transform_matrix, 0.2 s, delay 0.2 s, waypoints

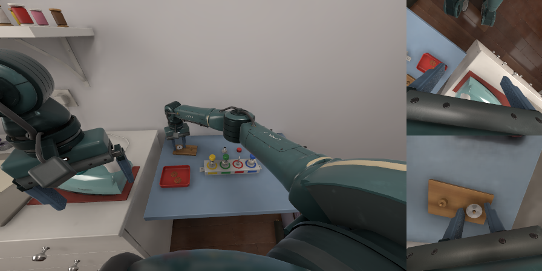R 625 -182 28, -1 -1 -100, 11 99 -1, 39. L 343 75 247, 0 0 -100, 0 100 0, 110. Base. Camera 106 -41 499, 70 -38 -61, -48 -88 0
right matrix: -0.994 0.109 -0.005 0.625 0.109 0.994 -0.007 -0.182 0.004 -0.007 -1.000 0.028; gripper: 0.039
left matrix: -1.000 -0.001 0.000 0.343 -0.001 1.000 0.000 0.075 0.000 0.000 -1.000 0.247; gripper: 0.110
base: 0.000 0.000 0.000

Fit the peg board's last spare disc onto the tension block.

right matrix: -0.993 0.118 -0.001 0.625 0.118 0.993 -0.003 -0.182 0.001 -0.003 -1.000 0.032; gripper: 0.018
left matrix: -1.000 0.000 0.000 0.344 0.000 1.000 0.000 0.075 0.000 0.000 -1.000 0.247
